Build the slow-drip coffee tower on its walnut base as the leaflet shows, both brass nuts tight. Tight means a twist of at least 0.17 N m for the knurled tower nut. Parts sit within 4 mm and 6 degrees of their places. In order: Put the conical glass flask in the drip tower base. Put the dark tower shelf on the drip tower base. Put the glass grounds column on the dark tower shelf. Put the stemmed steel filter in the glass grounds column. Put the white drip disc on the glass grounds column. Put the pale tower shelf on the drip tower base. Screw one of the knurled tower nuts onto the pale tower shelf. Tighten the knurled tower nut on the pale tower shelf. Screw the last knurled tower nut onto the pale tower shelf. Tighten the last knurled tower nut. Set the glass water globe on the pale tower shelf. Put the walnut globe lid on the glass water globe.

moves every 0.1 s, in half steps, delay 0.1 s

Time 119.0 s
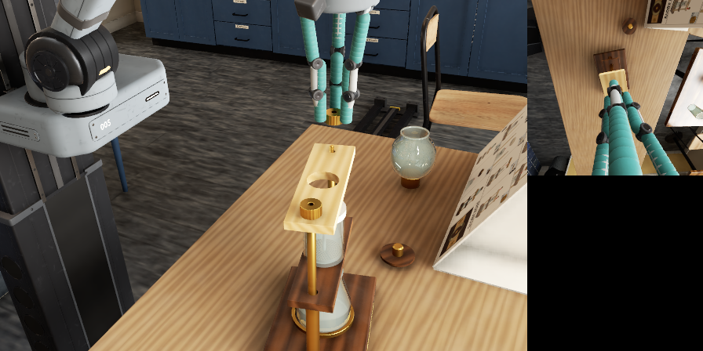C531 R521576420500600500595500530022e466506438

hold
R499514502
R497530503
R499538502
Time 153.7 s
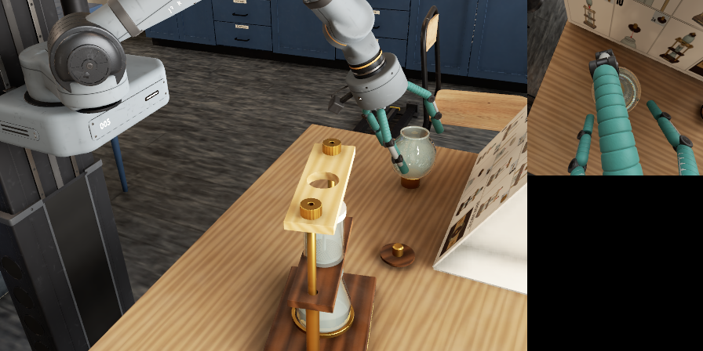C531 R568637497544589507557477421120e492532476

R510520501
R506508500
hold
hold
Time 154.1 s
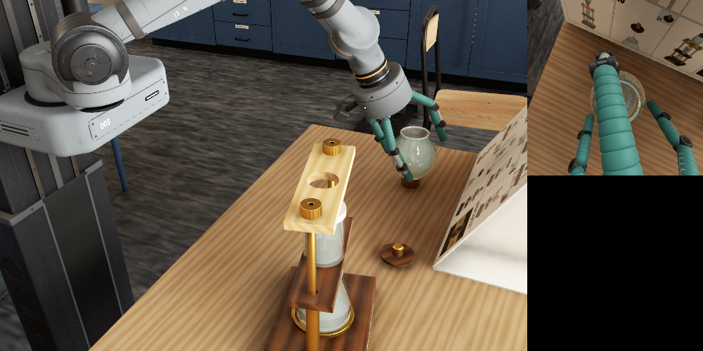C531 R570640498545589507557477421120e495537477

R498500499500500500461
hold
hold
hold
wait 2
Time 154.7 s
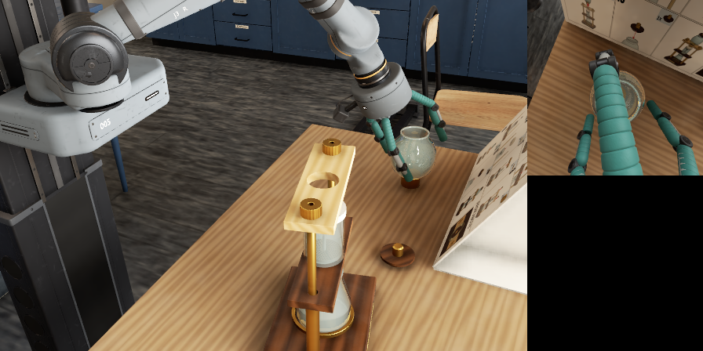C531 R570640497545589507557477421118e495537477

hold
hold
hold
hold
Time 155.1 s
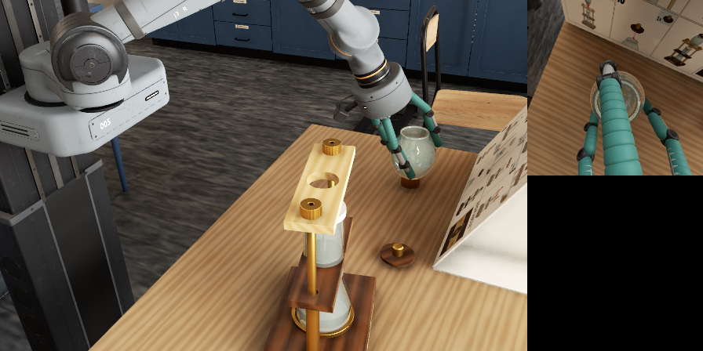C531 R570640497545589507557477421091e495536477

hold
hold
hold
hold
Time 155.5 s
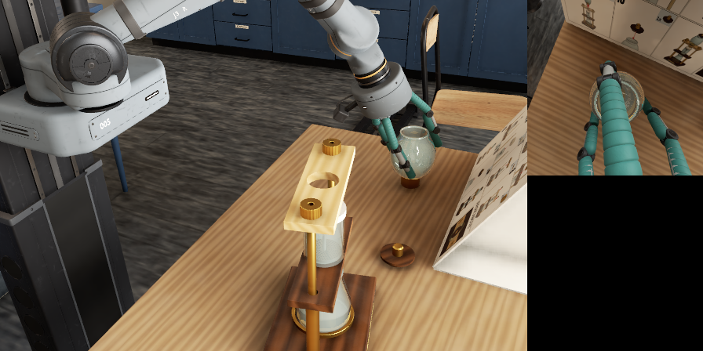C531 R570640497545589507557477421090e494536477

R500490500
R498474499
R493452486
R482438469500502500500
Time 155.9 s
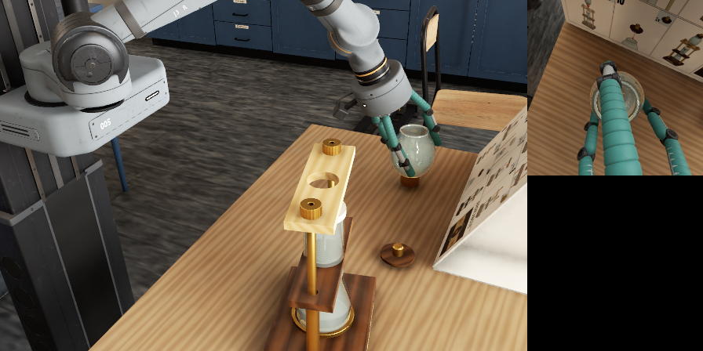C531 R570638497545589507557477421090e494535477

R470430448500506500500
R465428436500510500500
R463428429502512501500
R460428426500512503500
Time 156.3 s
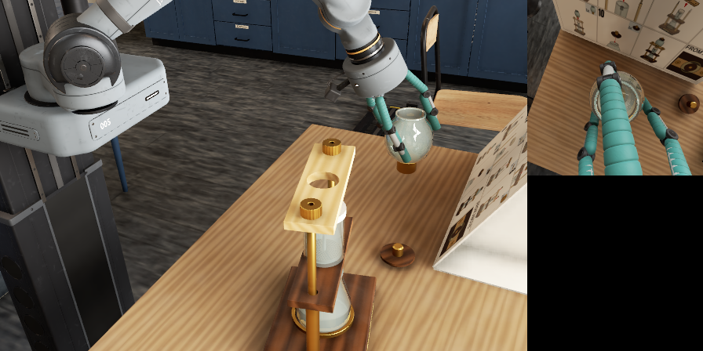C531 R564624487545589505554477419090e486523470

R462430425500512503500
R463430426499512502500
R466428426499512502500
R467426425499512502500
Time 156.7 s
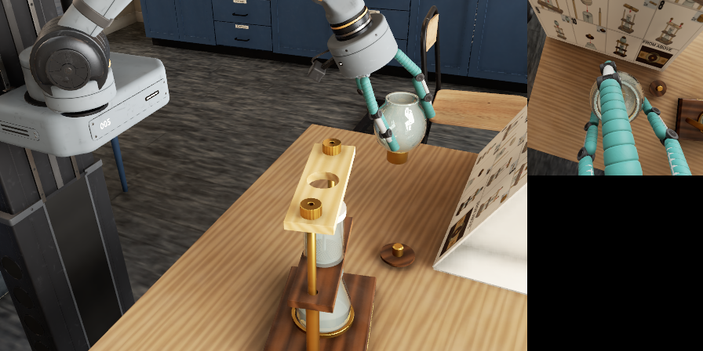C531 R556609471545589501546478414090e474512461

R469424426500514500500
R470422427500514500500
R472422428499512502500
R472422428499512502500
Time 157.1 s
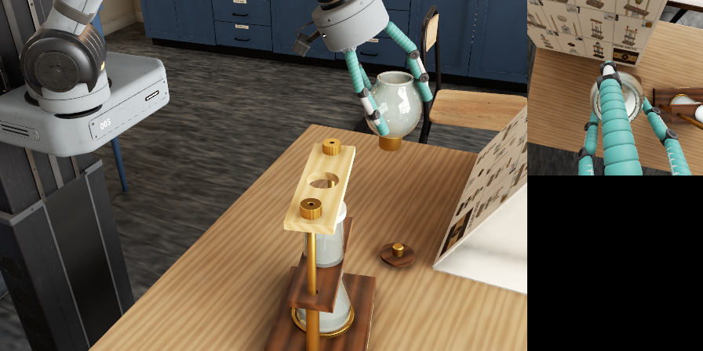C531 R549593455544590497538478410090e462503453

R470426427500512500500
R469428423498512499500
R464434419498514499500
R458442417500514500500
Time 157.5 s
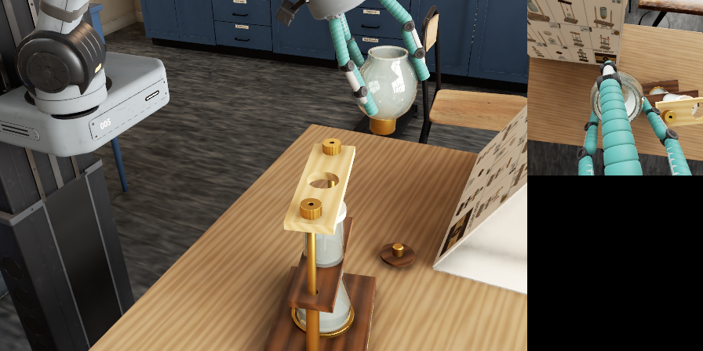C531 R542577440544590493531478407090e452499448

R451454416500512500500
R445466413498512499500
R441478412498512499500
R437490414500512500500
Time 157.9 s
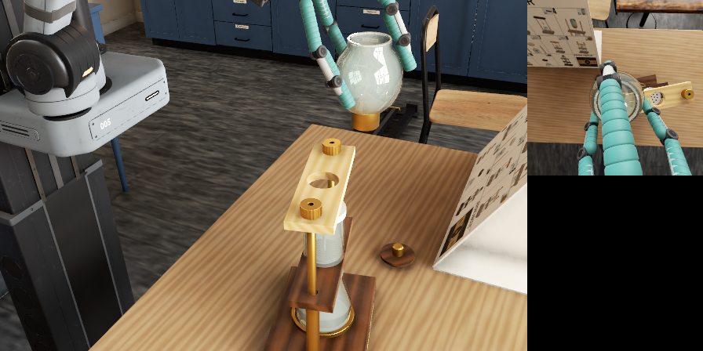C531 R531567422543589489522478405090e442497443

R440508420500512500500
R446520430498510499500e461502477
R464526456498508499500
R480524480
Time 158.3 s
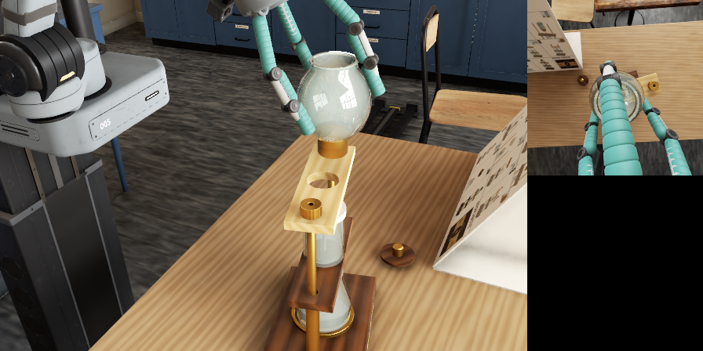C531 R519568404543589485514477404090e433496439

R495514496
R502506501
hold
hold
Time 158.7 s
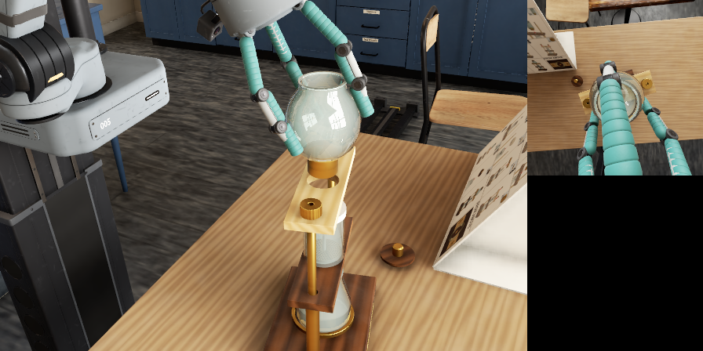C531 R517572402543589484512477403090e432496437

hold
hold
R499506502
R499512502498500499500
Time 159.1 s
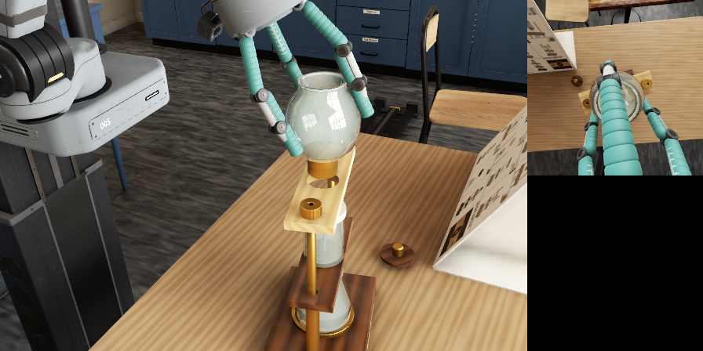C531 R516572402543589484512477403090e432496437

R499514502
R498512499
R498510499
R499508502
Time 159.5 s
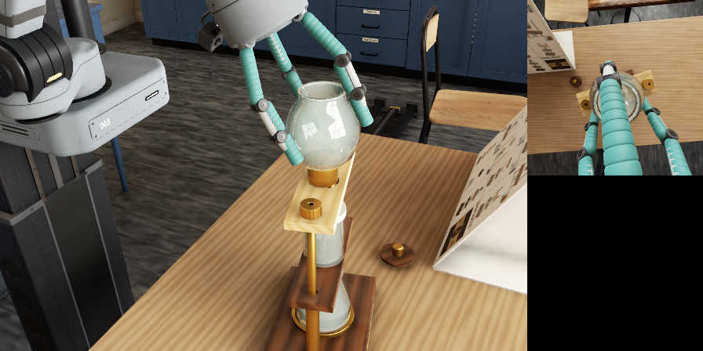C531 R516575401543589484512476404090e432497437

R499504502
hold
hold
R500506500
R500514500
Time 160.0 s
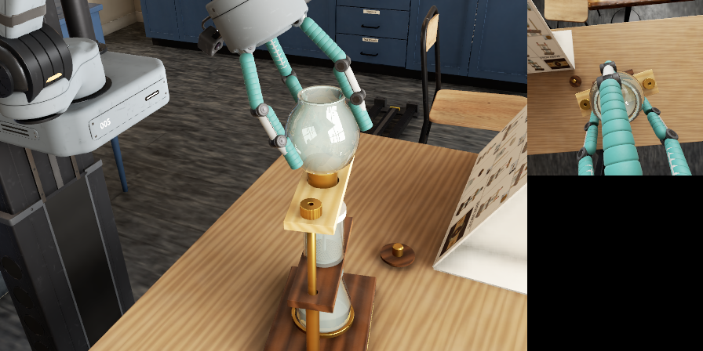C531 R516576402543589484512476404090e432497437

R499520502
R499520502
R500516500
R500512500
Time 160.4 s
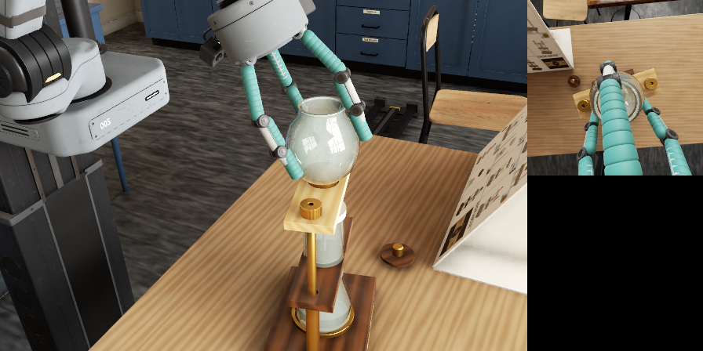C531 R516580402543589483512476404090e433497437

hold
hold
R499502502500500500520
hold
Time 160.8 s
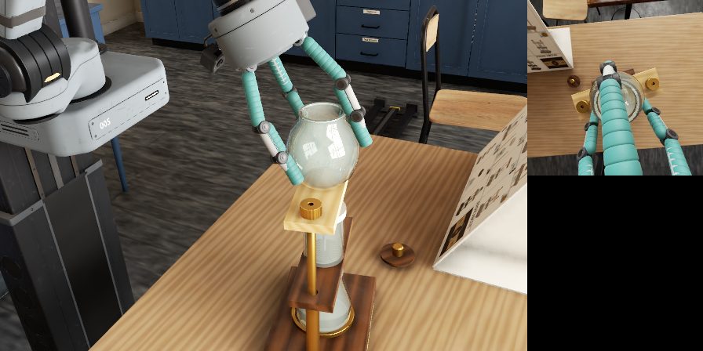C531 R516582402543589484512477403090e433497436

R500502500
hold
hold
hold
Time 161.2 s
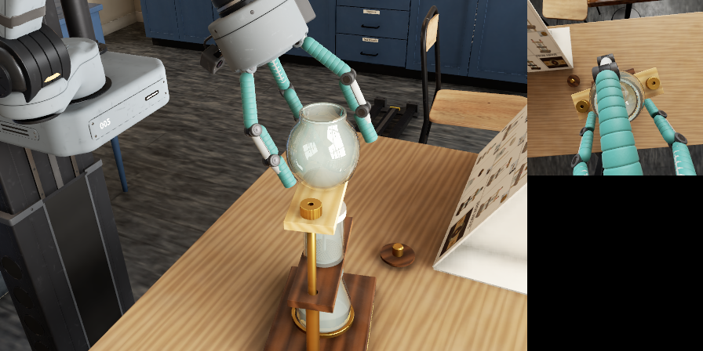C531 R516582402543589484512477403110e433498436

hold
hold
R496486502
R493472502
R492458503
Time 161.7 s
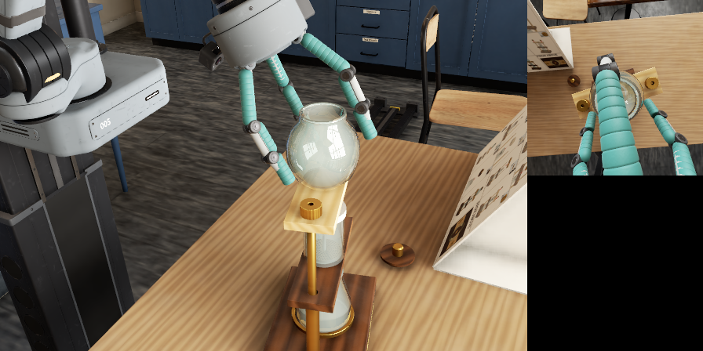C531 R516580402543589484512476404110e433497437

R496452502
R522448493497500503500
R548450484492498506500
R581466480491496508500
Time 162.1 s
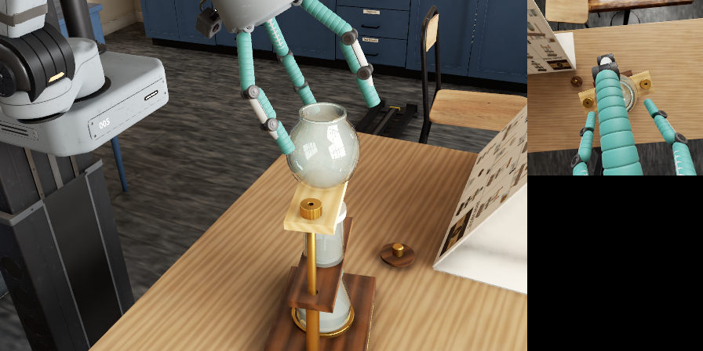C531 R518569401543589483512475404110e432496438

R599484480491496508500
R603508488490496505500
R599530501490496502460
R584554519492496501460
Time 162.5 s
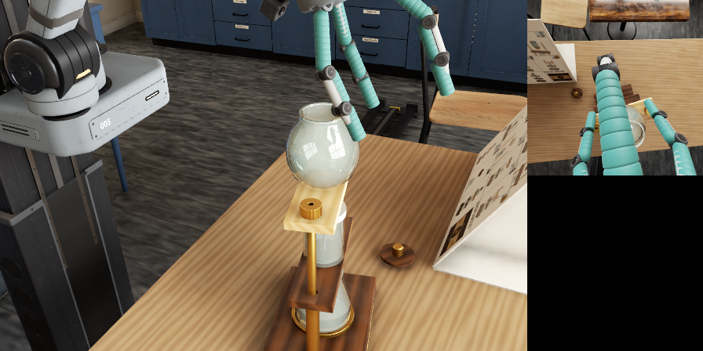C531 R538568398538590479517471406110e452501436

R566572533494496500460
R550584546498494499500
R537588552500492497500
R523592556503492497460e516526509
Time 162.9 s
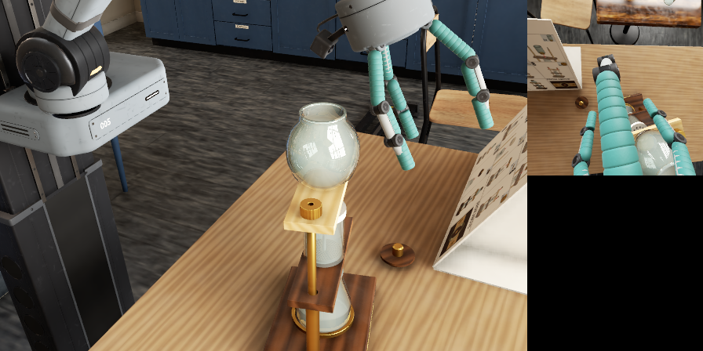C531 R551583406538590478521468407105e466508437

R513592559504492498460
R507592559506492505460
R503594561510492513460
R499596562512492523467
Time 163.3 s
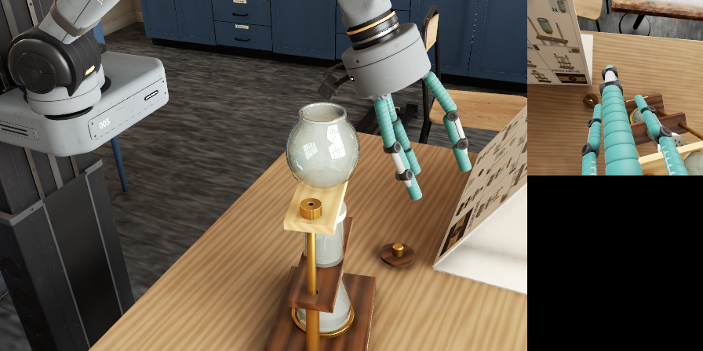C531 R554603418537591483526472408071e472514440

R495594561515492529500
R492592559515494531500
R489592556514496530500
R487590552512498529500
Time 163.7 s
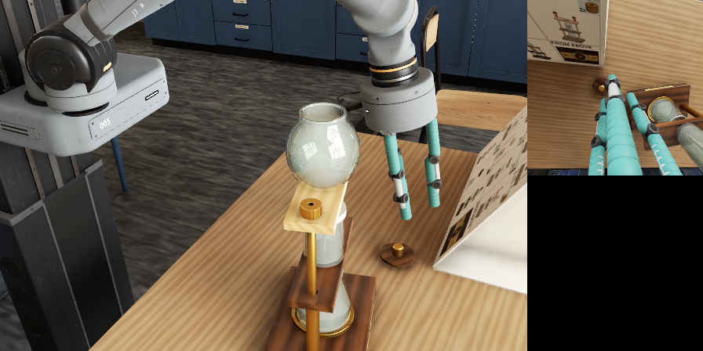C531 R553623431517598494535488407042e486524443

R485582542509500526500
R489562525506500518500
R494540510
R499518502502500501500
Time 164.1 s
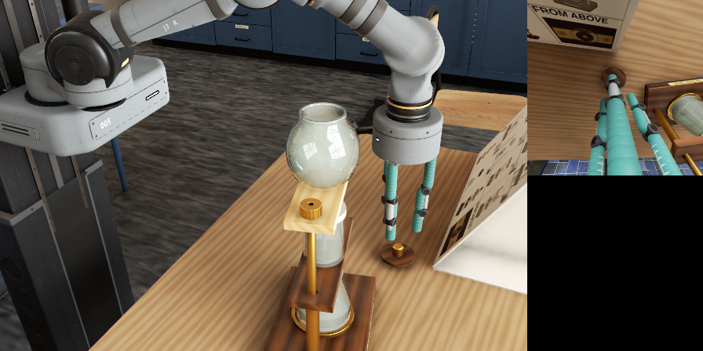C531 R551639438500600500537500407042e498537446

R500506500500500500500
hold
hold
R501508498
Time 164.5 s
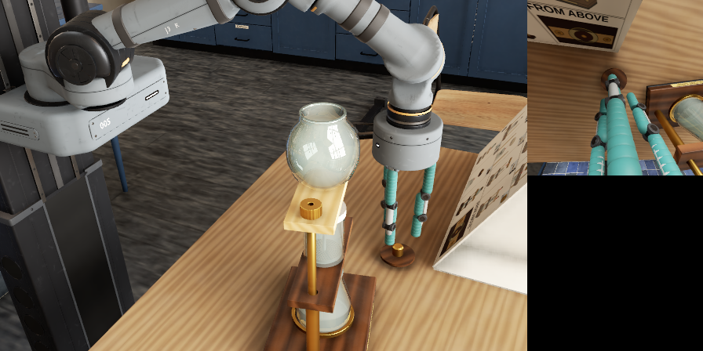C531 R551641439500600500537500407042e499538446

R503520500
R504536501
R504542501
R503534500
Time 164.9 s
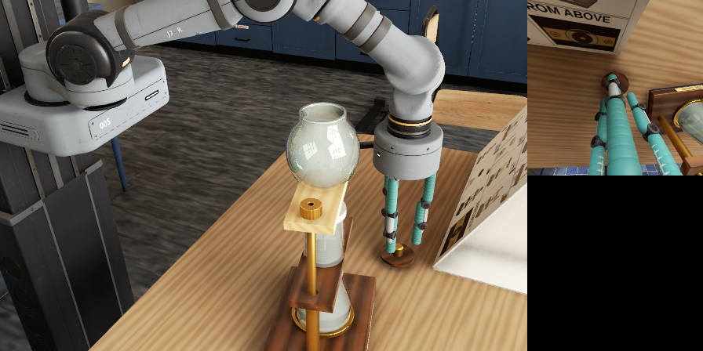C531 R551646439500600500537500407042e501541446

R501520498
R500510500
hold
hold
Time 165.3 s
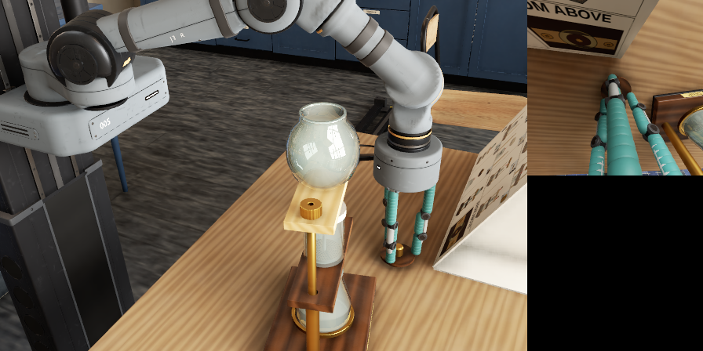C531 R551650439500600500537500407042e502545446

R500500500500500500466
hold
hold
hold
hold
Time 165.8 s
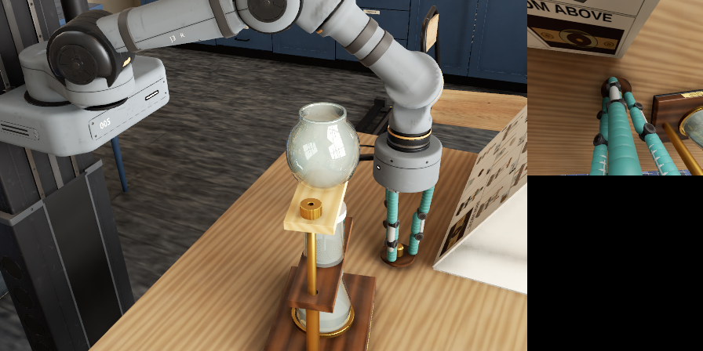C531 R552650439500600500537500407028e502545446

hold
hold
hold
hold
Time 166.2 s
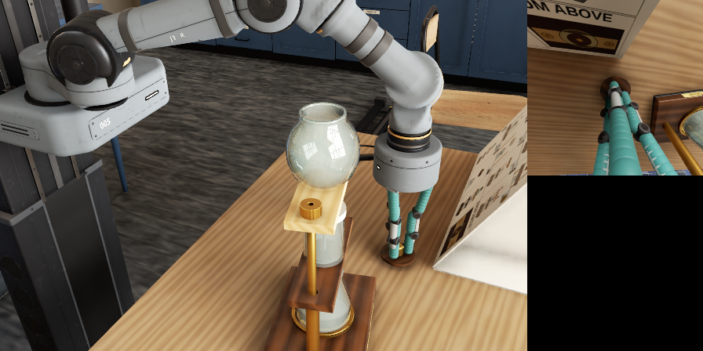C531 R551650439500600500537500407016e502545446

hold
hold
hold
R501486498
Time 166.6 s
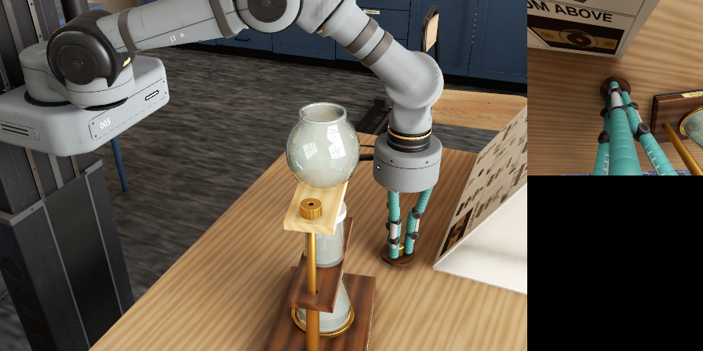C531 R551650439500600500537500407016e502545446

R500468497
R500446494
R498430490e483462496
R497410485e477456493
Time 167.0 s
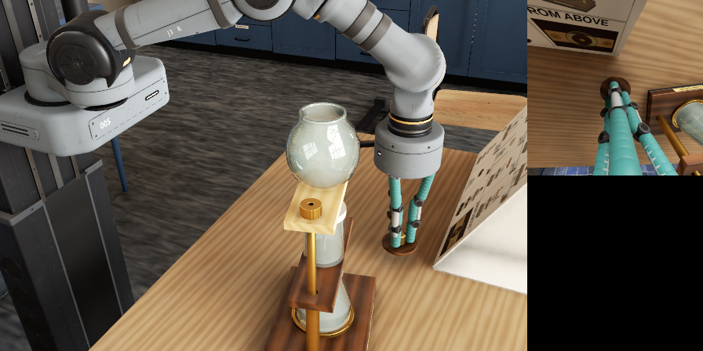C531 R552642438501600500537500407016e501541446

R496398480
R493394481
R491394479499496502500
R487394478
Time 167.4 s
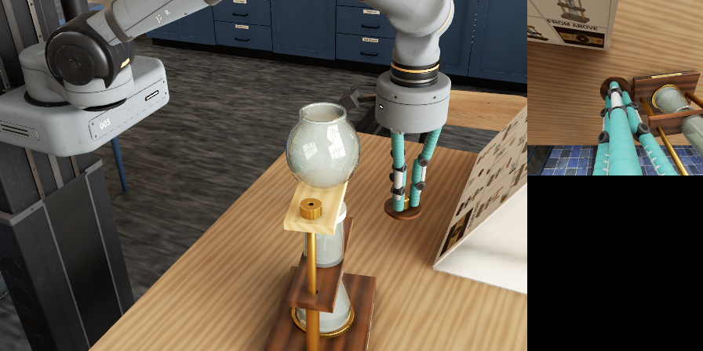C531 R550620434501600500537500407016e495530444

R483394480500496503500
R479396479500494503500
R474398478
R466400479500496503500
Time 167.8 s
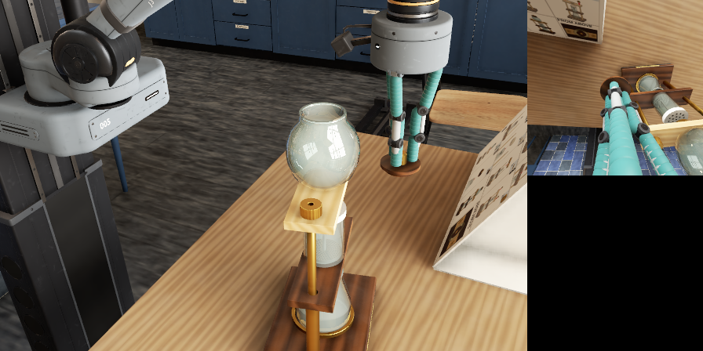C531 R546597429501600500541500409016e489520443

R459400478500494503500
R453402478
R447408479502496501500
R441414476502494501500
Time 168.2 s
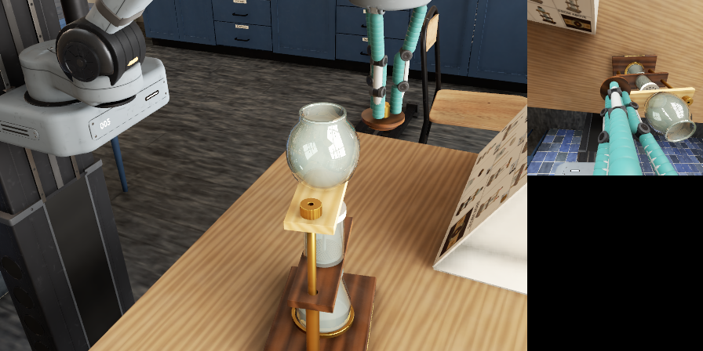C531 R537575424501600500544500410016e482512443

R438416468
R434428457500496503500
R435442444500496503500
R445466429500496503500
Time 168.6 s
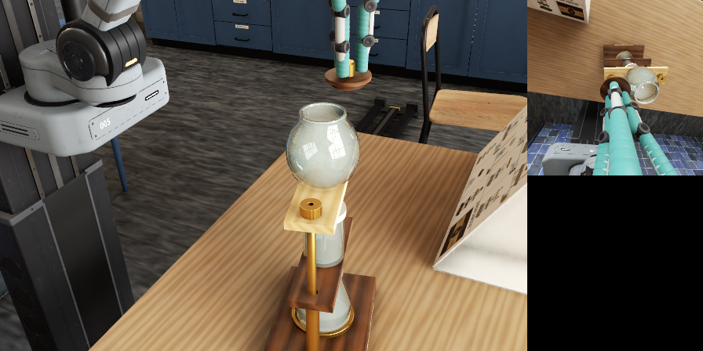C531 R523558416502600500547500412016e474506441

R459490422500496503500
R478510439
R493518465499498502500
R499512489
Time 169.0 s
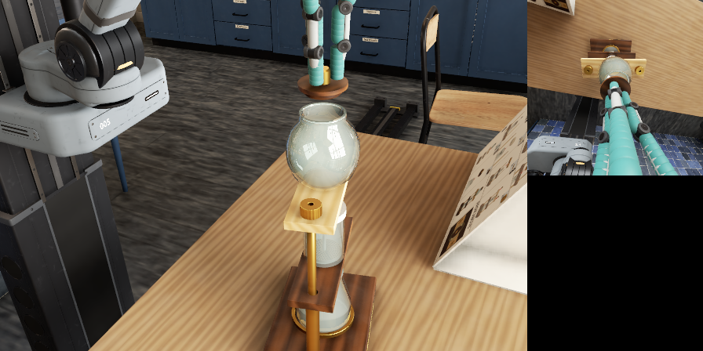C531 R516556402500600501549501413016e472508432

hold
R500498500
hold
hold
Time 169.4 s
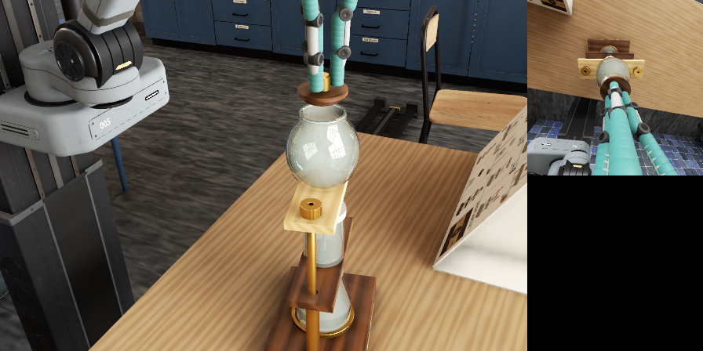C531 R516557402501600500550500413016e472508432

hold
R500508500
R500516500
R500520500
